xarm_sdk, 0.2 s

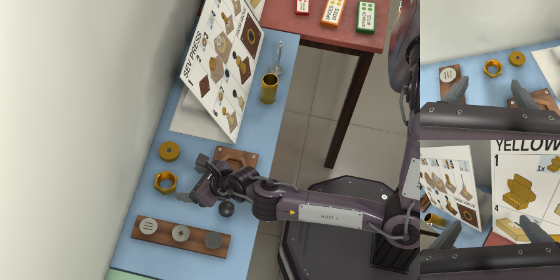R 462 -483 208, 54 54 -65, 52 -82 -25, 110. L 530 252 119, 67 -24 -70, -34 -94 0, 80. Camera 329 955 1500, 11 -52 -85, -97 -22 1
right.set_servo_cartesian([461.8, -482.6, 207.9, -158.9, -46.0, 16.7])
right.set_gripper_position(850)
left.set_servo_cartesian([529.9, 251.9, 118.8, -179.9, -45.2, -20.0])
left.set_gripper_position(616)

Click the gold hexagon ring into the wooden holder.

right.set_servo_cartesian([461.7, -483.0, 207.4, -158.9, -46.1, 16.7])
left.set_servo_cartesian([561.0, 233.3, 90.1, -179.9, -45.1, -23.1])
